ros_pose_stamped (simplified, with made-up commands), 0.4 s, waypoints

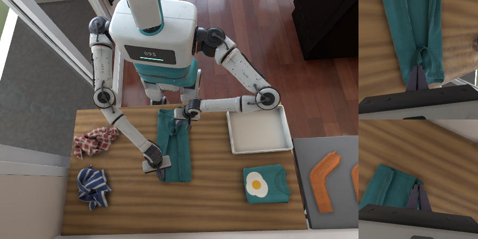R 599 77 830, 31 7 -95, 41 -91 7, 5. L 299 113 834, 8 -36 -93, 20 -91 37, 2. Base. Camera 596 250 1899, -28 -12 -95, -18 98 -7
right_pose: {position: {x: 0.5990, y: 0.0774, z: 0.8298}, orientation: {x: 0.963, y: 0.215, z: 0.161, w: 0.001}}
right_gripper: {position: 0.0052}
left_pose: {position: {x: 0.2990, y: 0.1126, z: 0.8345}, orientation: {x: 0.976, y: 0.108, z: 0.022, w: 0.186}}
left_gripper: {position: 0.0021}
base: {forward: 0.0000, left: 0.0000, turn_left: 0.000}

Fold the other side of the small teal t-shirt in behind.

right_pose: {position: {x: 0.5998, y: 0.0816, z: 0.8297}, orientation: {x: 0.964, y: 0.215, z: 0.159, w: -0.006}}
right_gripper: {position: 0.0068}
left_pose: {position: {x: 0.2971, y: 0.1210, z: 0.8328}, orientation: {x: 0.976, y: 0.108, z: 0.021, w: 0.186}}
left_gripper: {position: 0.0000}
